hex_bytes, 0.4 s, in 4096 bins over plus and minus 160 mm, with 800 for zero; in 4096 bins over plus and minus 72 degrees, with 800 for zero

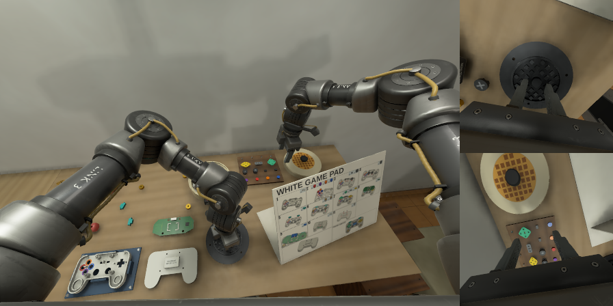R 222 567 485, 0 100 0, 12 0 -99, 64. L -23 660 179, 0 100 0, 38 0 -93, 34. Base. Camera 700, -1 76 66, 100 2 0

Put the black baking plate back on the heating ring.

8008008008008008006A980B80787F8058027FFFEE800800800
